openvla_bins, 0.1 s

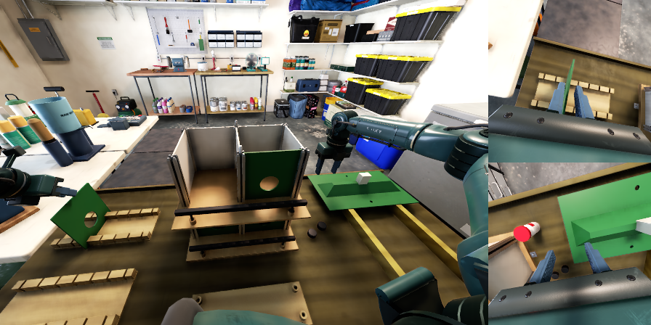R 329 33 655, 0 82 58, 99 -6 9, 57. L -543 94 497, -6 34 94, 99 -6 8, 20. Base. Head -18 35. Camera 563, 0 -81 -58

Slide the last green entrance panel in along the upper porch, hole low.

128 128 128 128 128 128 132 128 128 128 128 128 128 45 128 128 128 128 128
